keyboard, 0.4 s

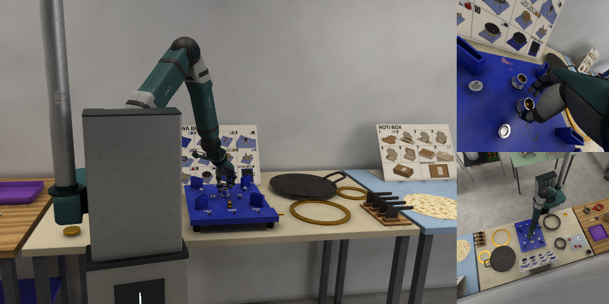R 1 562 1536, 0 100 0, 61 0 79, 44, tips 15 17 125, 24 76 126, 6 76 126. Base. Camera 1464, 1 26 97, 100 -3 0

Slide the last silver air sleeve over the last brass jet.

> a63 r39 w9 q7 x1
